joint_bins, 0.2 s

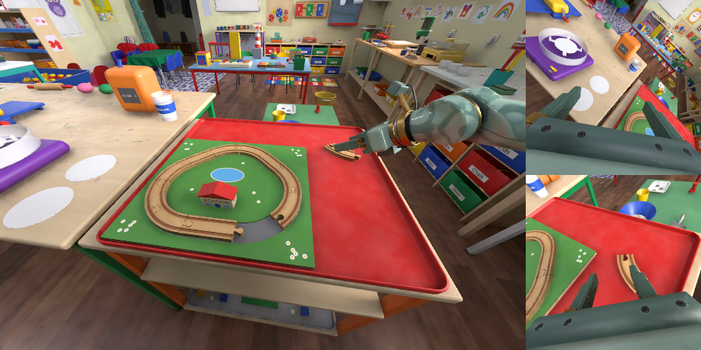R joints 137 48 -111 98 -95 37 -1, 741 -164 809, 57 51 -64, 67 -74 1, 56. L joints 165 -19 63 137 44 124 -128, 398 466 1025, 82 27 -50, 46 -83 32, 110. Torso joints 43. Base. Head 7 43. Camera 308 11 1070, 73 9 -68, 13 -99 0

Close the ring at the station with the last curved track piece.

108 124 148 91 181 148 35 130 128 128 128 128 128 128 128 255 128 128 128 128 128 128
